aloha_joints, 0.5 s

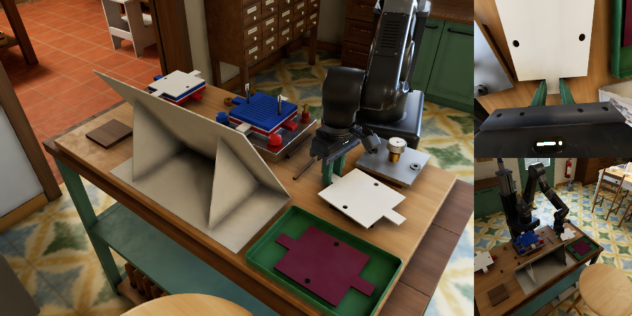R joints -1 35 88 0 57 -61, 540 -60 49, 0 0 -100, 88 -48 0, 25. Torso joints 328. Base. Camera 1228 34 645, -71 -34 -62, -39 92 -6
[-0.010, 0.604, 1.538, 0.001, 1.000, -1.063, 0.22, 0.328, 0.000, 0.000, 0.000]

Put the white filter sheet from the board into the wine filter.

[0.069, 0.435, 1.554, 0.001, 1.152, -0.872, 0.00, 0.328, 0.000, 0.000, 0.000]
